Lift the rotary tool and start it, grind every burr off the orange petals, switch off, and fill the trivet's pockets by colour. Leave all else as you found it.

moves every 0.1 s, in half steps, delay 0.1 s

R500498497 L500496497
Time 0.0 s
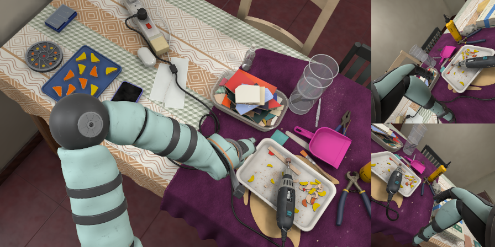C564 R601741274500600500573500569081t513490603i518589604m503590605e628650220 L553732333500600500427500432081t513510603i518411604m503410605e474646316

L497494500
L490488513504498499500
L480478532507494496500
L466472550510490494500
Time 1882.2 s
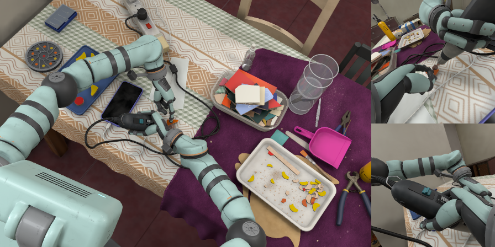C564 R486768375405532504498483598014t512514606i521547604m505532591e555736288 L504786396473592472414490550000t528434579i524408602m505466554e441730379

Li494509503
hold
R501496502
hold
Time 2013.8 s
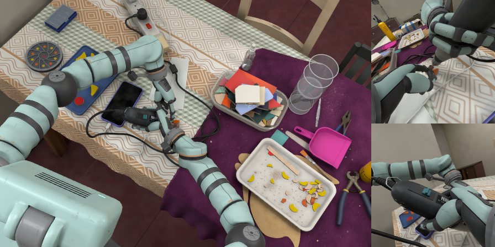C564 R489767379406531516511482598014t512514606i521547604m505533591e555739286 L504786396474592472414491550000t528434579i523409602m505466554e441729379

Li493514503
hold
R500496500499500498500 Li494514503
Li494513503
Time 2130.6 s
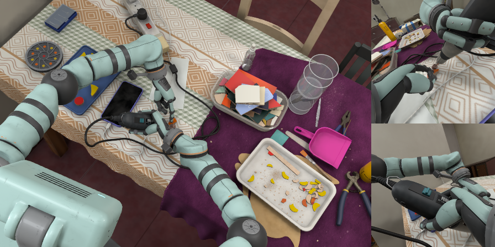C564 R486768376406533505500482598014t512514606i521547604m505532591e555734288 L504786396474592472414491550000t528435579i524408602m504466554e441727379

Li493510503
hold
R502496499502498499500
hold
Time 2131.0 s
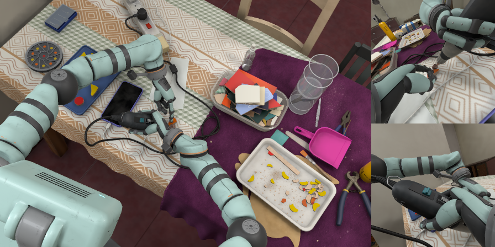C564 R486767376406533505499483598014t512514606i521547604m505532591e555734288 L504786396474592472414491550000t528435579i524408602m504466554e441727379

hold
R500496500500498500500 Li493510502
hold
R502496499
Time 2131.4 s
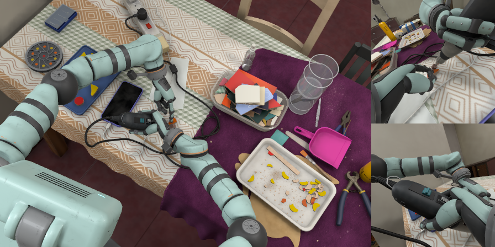C564 R486767376406533505499482598014t512514606i521547604m505532591e555734288 L504786396474592472414491550000t528435579i524408602m504466554e441727379

R502496499500498500500 Li493511502
hold
hold
hold
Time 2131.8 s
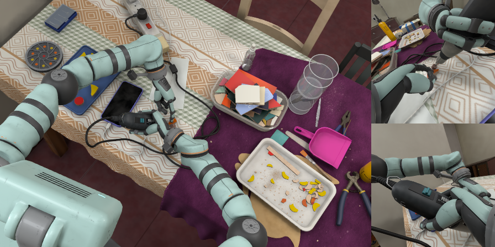C564 R486767375406533504498483598014t512514606i521547604m505532591e555734288 L504786396474592472414491550000t528435579i524408601m504466554e441727379

Li493510503
hold
hold
R502496499502498499500 Li493510504
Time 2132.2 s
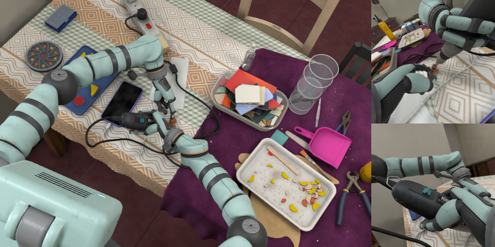C564 R486767375406533504498483598014t512514606i521547604m505532591e555734288 L504786396474592472414491550000t528435579i524407601m504466554e441727379

hold
R502498499500498500500 Li493512504
hold
R501496502
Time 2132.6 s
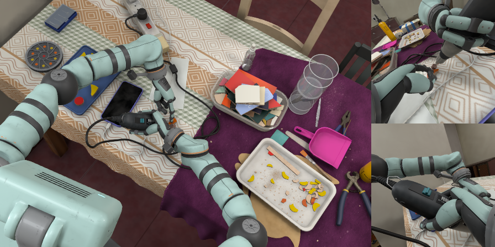C564 R486767375406533504498482598014t512514606i521547604m505532591e555734288 L504786396474592472414491550000t528435579i524407602m504466554e441727379

hold
R500496500
hold
hold
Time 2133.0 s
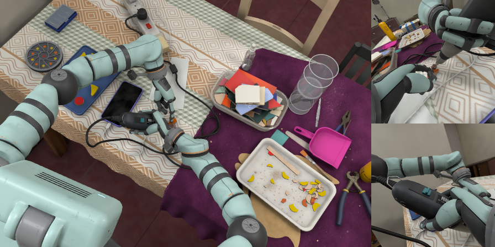C564 R486767375406533504498483598014t512514606i521547604m505532591e555734289 L504786396474592472414491550000t528435579i524408602m504466554e441727379

hold
hold
R500498503500500500500
R500498503500502500500
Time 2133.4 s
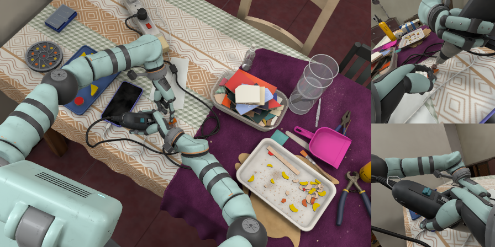C564 R486767375406533504498483598014t512514606i521547604m505532591e555734289 L504786396474592472414491550000t528435579i524408602m504466554e441727379

hold
hold
Li494512503
hold
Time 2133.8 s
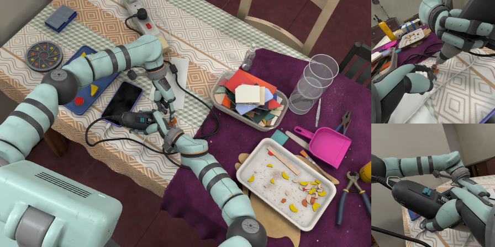C564 R486768376406533505499483599014t512514606i521547604m505532591e555734288 L504786396474592472414491550000t528435579i524408602m504466554e441727379

hold
hold
hold
hold
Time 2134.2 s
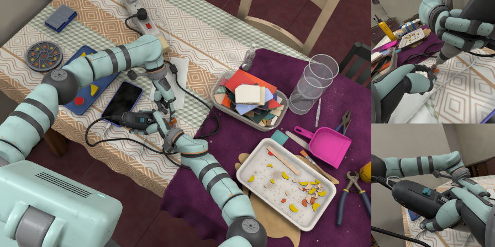C564 R486768376406533505499483598014t512514606i521547604m505532591e555734288 L504786396474592472414491550000t528435579i524408602m504466554e441727379

R502496499
R502496499502498499500
hold
R500496500500498500500
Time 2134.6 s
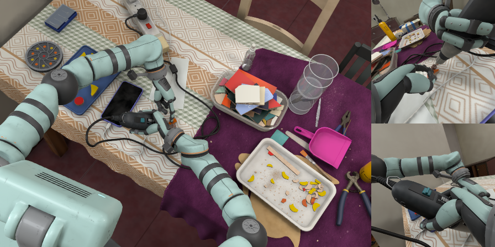C564 R487768376406533505498482598014t512514606i521547604m505532591e555734288 L504786396474592472414491550000t528435579i524408602m504466554e441727379

hold
hold
hold
hold
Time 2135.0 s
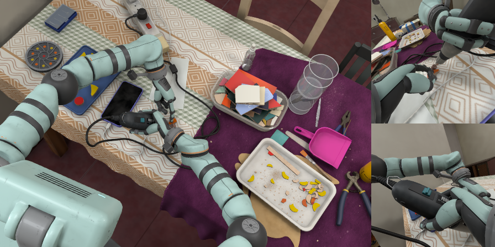C564 R487767376406533504498483598014t512514606i521547604m505532591e555734289 L504786396474592472414491550000t528435579i524408602m504466554e441727379

hold
hold
R501498502
hold
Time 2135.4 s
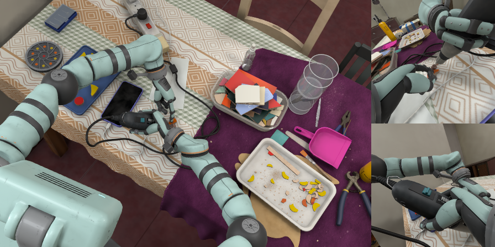C564 R487767376406533504498483598014t512514606i521547604m505532591e555734289 L504786396474592472414491550000t528435579i524408602m504466554e441727379

hold
hold
hold
hold
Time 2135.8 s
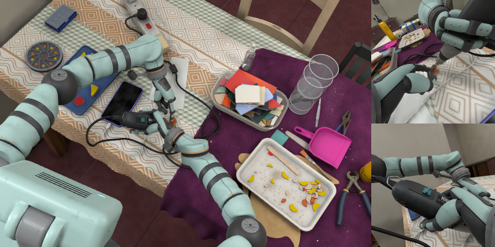C564 R487768376406533504498483598014t512514606i521547604m505532591e555734289 L504786396474592472414491550000t528435579i524408602m504466554e441727379

Li493511503
hold
hold
hold
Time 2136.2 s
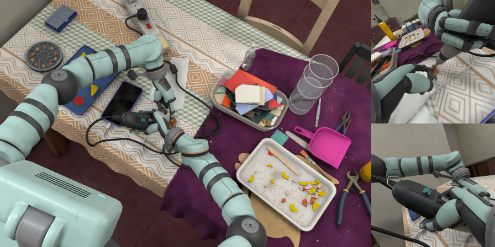C564 R487768376406533504498483598014t512514606i521547604m505532591e555734289 L504786396474592472414491550000t528435579i524408602m504466554e441727379

hold
hold
hold
hold
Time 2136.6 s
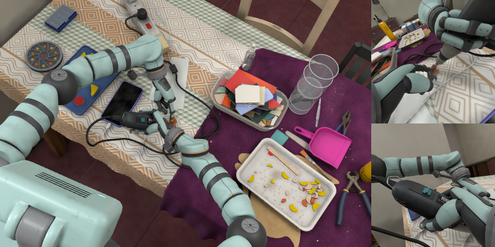C564 R487768376406533504498483598014t512514606i521547604m505532591e555734289 L504786396474592472414491550000t528435579i524408602m504466554e441727379

Li494510503
R501496502
hold
hold
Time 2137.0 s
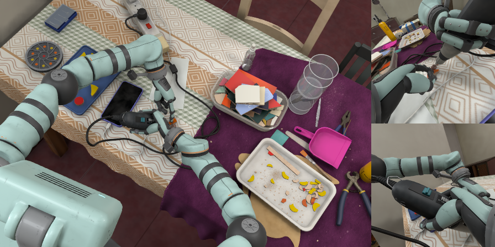C564 R487768376406533504498483598014t513514606i521547604m505532591e555734289 L504786396474592472414491550000t528435579i524408602m504466554e441727379

hold
hold
hold
hold
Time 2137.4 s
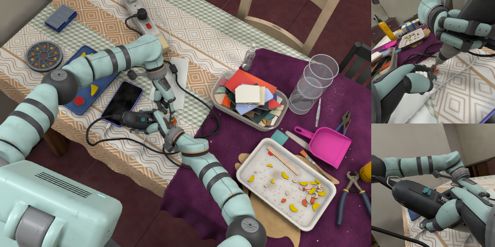C564 R487768376406533504498483598014t513514606i521547604m505532591e555734289 L504786396474592472414491550000t528435579i524408602m504466554e441727379

hold
hold
hold
R498496501500500500500
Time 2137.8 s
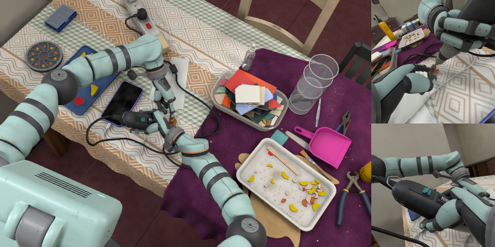C564 R487768376406533504498483598014t513514606i521547604m505532591e555734289 L504786396474592472414491550000t528435579i524408602m504466554e441727379

R500496503500502500500
R500496503502502499500
Li493511502
hold
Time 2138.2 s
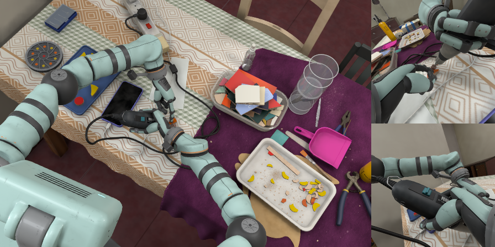C564 R487768377406533506500483598014t513514606i521547604m505532591e555734289 L504786396474592472414491550000t528435579i524408602m504466554e441727379

hold
Li493512503
hold
hold
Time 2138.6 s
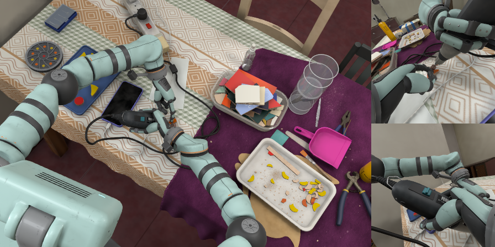C564 R487768377406533506500482598014t512514606i521547604m505532591e555734289 L504786396474592472414491550000t528435579i524408601m504466554e441727379

hold
hold
hold
Li493512504
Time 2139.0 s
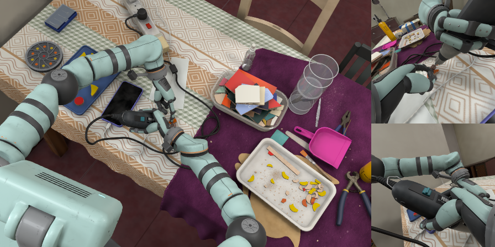C564 R487768377406533506500482598014t512514606i521547604m505532591e555734289 L504786396474592472414491550000t528435579i524408601m504466554e441727379

R502498499500498500500
hold
Li493511504
hold
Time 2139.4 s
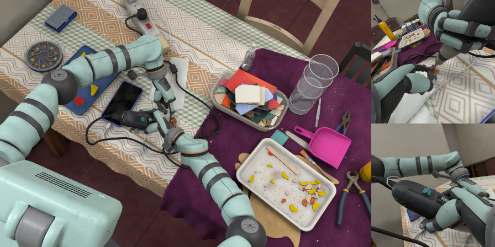C564 R487768377406533506500483598014t512514606i521547604m505532591e555734289 L504786396474592472414491550000t528435579i524408602m504466554e441727379

hold
Li493510503
R501496502
hold
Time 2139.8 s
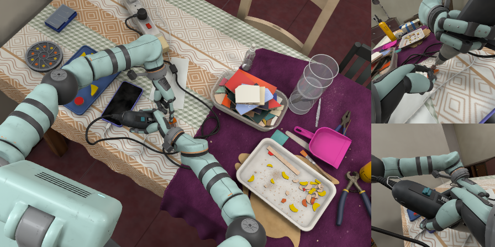C564 R487768377406533506500483598014t512514606i521547604m505532591e555734289 L504786396474592472414491550000t528435579i524408603m504466554e441727379

hold
hold
R502496499
Li494510502
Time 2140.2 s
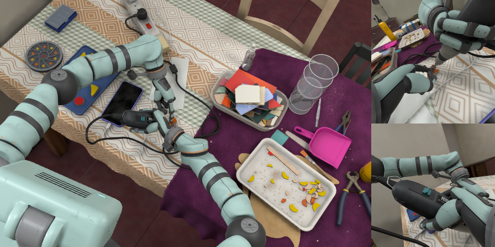C564 R487768377406533506500483599014t513514606i521547604m505532591e555734289 L504786396474592472414491550000t528435579i524408603m504466554e441727379

hold
Li494509502
Li493511502
hold
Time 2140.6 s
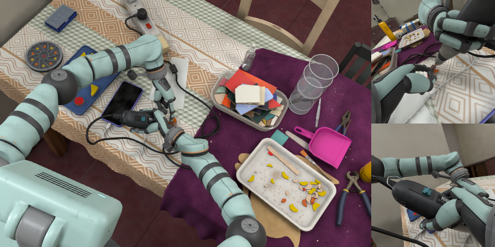C564 R487768377406533506500483598014t513514606i521547604m505532591e555734289 L504786396474592472414491550000t528435579i524408602m504466554e441727379

hold
R502496499500498500500 Li494512503
hold
hold
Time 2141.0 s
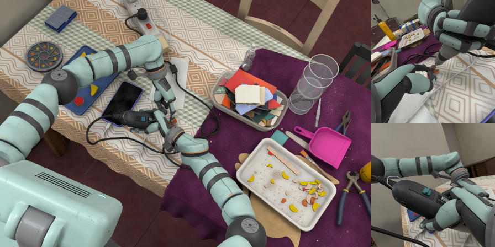C564 R487768377406533505500483599014t512514606i521547604m505532591e555734289 L504786396474592472414491550000t528435579i524408601m504466554e441727379

R500496500502498499500
hold
Li493512504
hold
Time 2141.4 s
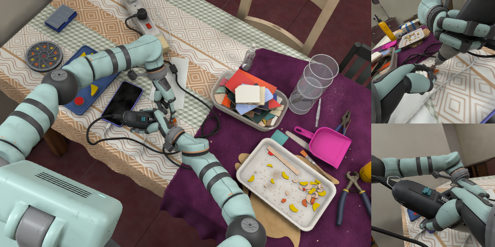C564 R487768377406533505499482598014t512514606i521547604m505532591e555734289 L504786396474592472414491550000t528435579i524408601m504466554e441727379

hold
Li494511504
hold
R501496502500498500500
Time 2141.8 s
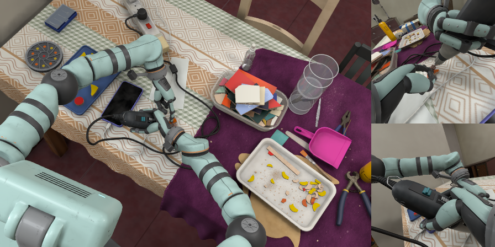C564 R487768377406533505499482598014t512514606i521547604m505532591e555734289 L504786396474592472414491550000t528435579i524408602m504466554e441727379

hold
hold
hold
hold
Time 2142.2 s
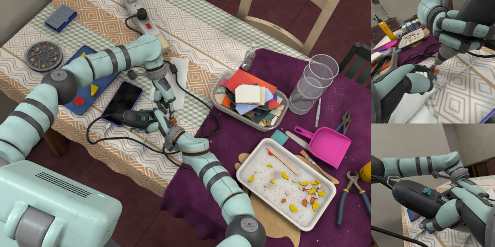C564 R487768377406533505499483598014t513514606i521547604m505532591e555734289 L504786396474592472414491550000t528435579i524408603m504466554e441727379

R500496500502500499500
R500496503502502499500 Li494511503
R500498503500502500500
Li494511502
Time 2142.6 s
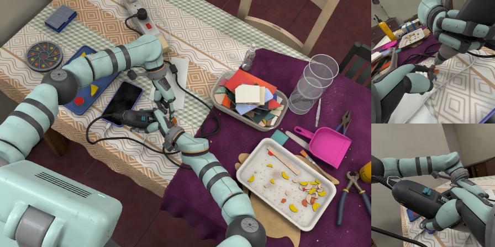C564 R487767377406533506500482598014t513514606i521547604m505532591e555734289 L504786396474592472414491550000t528435579i524408603m504466554e441727379

R502496499
Li494509502
Li494510502
hold
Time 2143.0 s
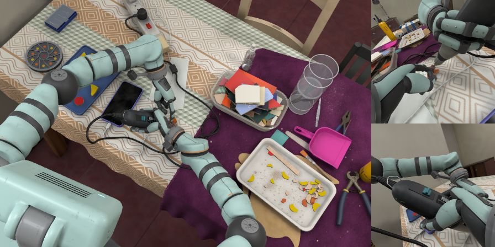C564 R487768377406533506501483599014t512514606i521547604m505532591e555734289 L504786396474592472414491550000t528435579i524408602m504466554e441727379

hold
Li494511503
hold
hold
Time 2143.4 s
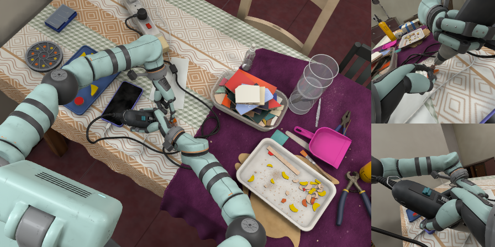C564 R487768377406533506501483598014t512514606i521547604m505532591e555734289 L504786396474592472414491550000t528435579i524408601m504466554e441727379

hold
hold
Li493512504
hold
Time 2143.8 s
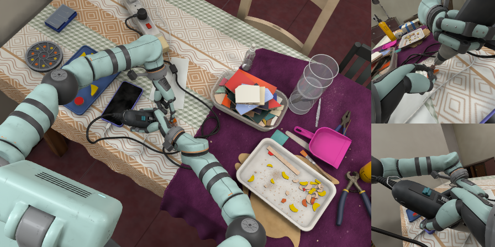C564 R487768377406533506501483598014t512514606i521547604m505532591e555734289 L504786396474592472414491550000t528435579i524408601m504466554e441727379

hold
R503496500500498500500 Li494511504
hold
hold
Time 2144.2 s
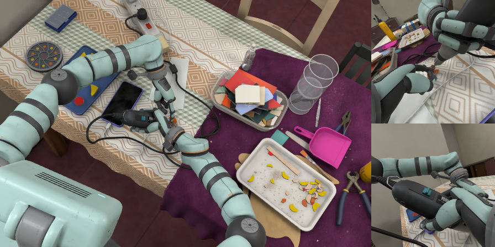C564 R487767377406533506500483599014t512514606i521547604m505532591e555734289 L504786396474592472414491550000t528435579i524408602m504466554e441727379

R500496500502498499500 Li494509503
hold
hold
hold
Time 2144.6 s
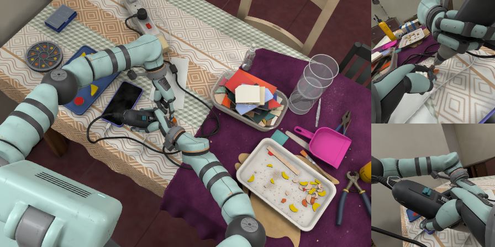C564 R487767377406533506500483598014t513514606i521547604m505532591e555734289 L504786396474592472414491550000t528435579i524408602m504466554e441727379

hold
hold
hold
hold
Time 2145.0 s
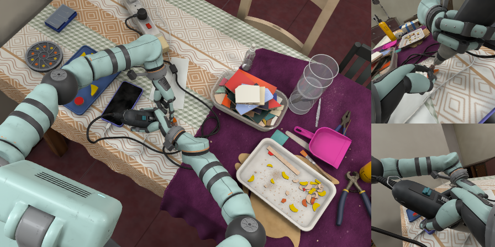C564 R487767377406533506500483598014t513514606i521547604m505532591e555734289 L504786396474592472414491550000t528435579i524407602m504466554e441727379

Li494509502
hold
hold
Li493511502
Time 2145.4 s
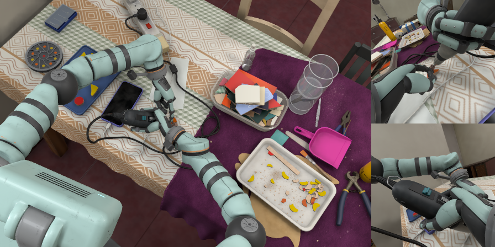C564 R487767377406533506500483598014t513514606i521547604m505532591e555734289 L504786396474592472414491550000t528435579i524407602m504466554e441727379

hold
hold
R502498499 Li494512503
hold
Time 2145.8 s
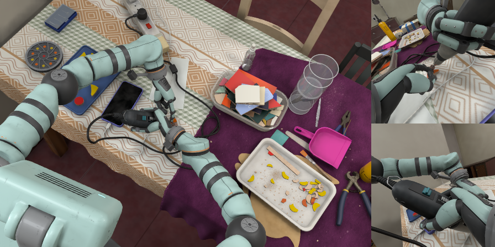C564 R487767377406533506500483598014t513514606i521547604m505532591e555734289 L504786396474592472414491550000t528435579i524408601m504466554e441727379

R500496500500498500500
R500496500
hold
hold
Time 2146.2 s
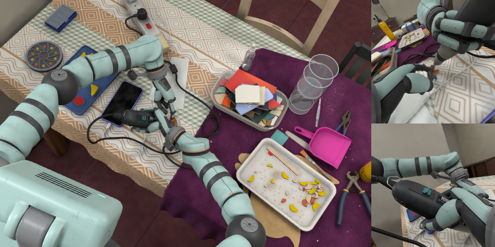C564 R488768377406533505500483598014t512514606i521547604m505532591e554734289 L504786396474592472414491550000t528435579i524408601m504466554e441727379

Li494511504
hold
Li494512504
Li494511504
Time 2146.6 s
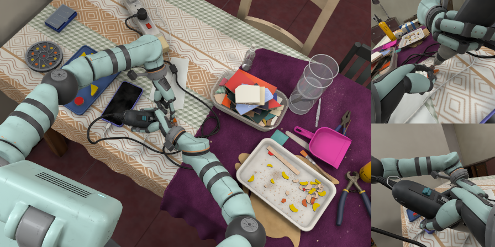C564 R488768377406533505500483598014t512514606i521547604m505532591e554734289 L504786396474592472414491550000t528435579i524408602m504466554e441727379

hold
hold
R501496502 Li494509503
hold
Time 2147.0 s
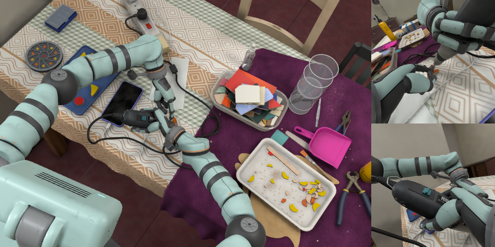C564 R488768377406533505500483598014t512514606i521547604m505532591e554734289 L504786396474592472414491550000t528435579i524408602m504466554e441727379

R500498503500500500500
hold
R500496500502500499500
hold
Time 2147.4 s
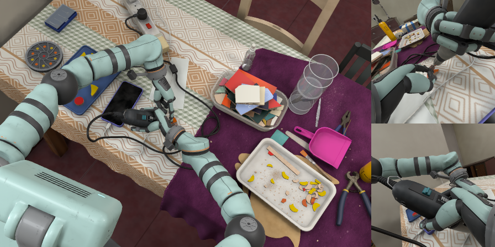C564 R487768378406533506500483599014t513514606i521547604m505532590e554734289 L504786396474592472414491550000t528435579i524407602m504466554e441727379

hold
hold
Li494510502
hold
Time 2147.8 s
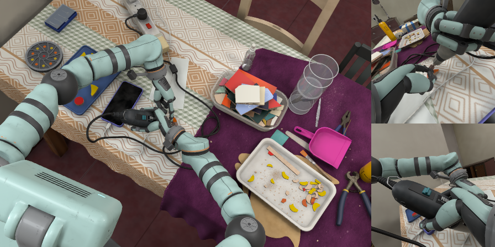C564 R488768378406533507501483598014t513514606i521547604m505532591e554734289 L504786396474592472414491550000t528435579i524407602m504466554e441727379

Li494509502
Li494511502
hold
R501498502
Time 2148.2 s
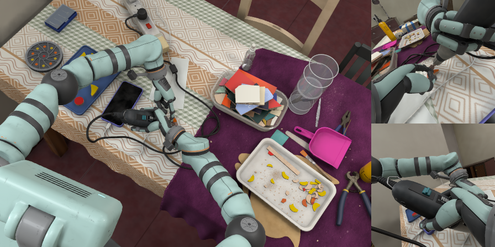C564 R488768378406533506501483598014t513514606i521547604m505532591e554734289 L504786396474592472414491550000t528435579i524407602m504466554e441727379

Li493512503
R500496500
hold
Li494511503
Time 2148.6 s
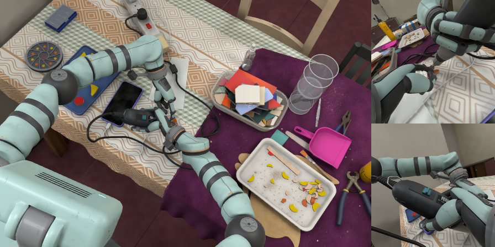C564 R488768378406533507501483598014t513514606i521547604m505532591e554734289 L504786396474592472414491550000t528435579i524408601m504466554e441727379

hold
hold
Li494511504
R500498500
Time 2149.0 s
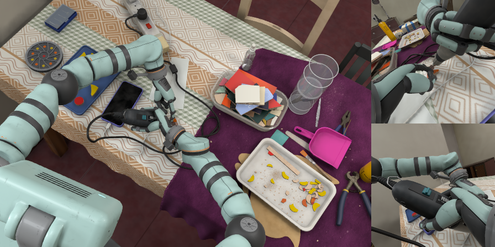C564 R488768378406533506501483598014t513514606i521547604m505532591e554734289 L504786396474592472414491550000t528435579i524408601m504466554e441727379

Li494512504
Li494511504
hold
hold
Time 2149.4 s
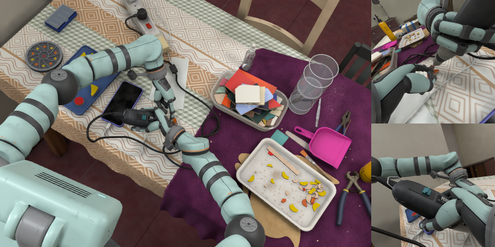C564 R488768378406533507501483598014t513514606i521547604m505532591e554734289 L504786396474592472414491550000t528435579i524408602m504466554e441727379

Li494510503
R501496502 Li494509503
hold
hold
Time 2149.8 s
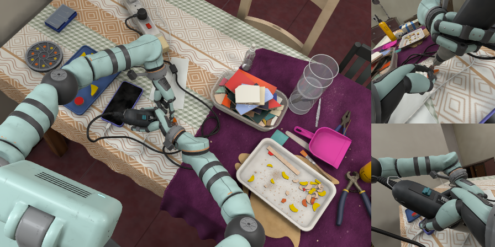C564 R488768378406533507501483598014t513514606i521547604m505532590e554734289 L504786396474592472414491550000t528435579i524408602m504466554e441727379

hold
hold
hold
Li494510502
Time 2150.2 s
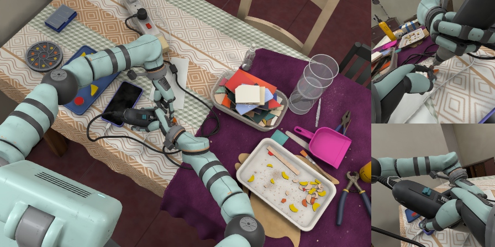C564 R488768378406533507501483598014t513514606i521547604m505532590e554734289 L504786396474592472414491550000t528435579i524407602m504466554e441727379

hold
Li494509502
Li494511502
hold
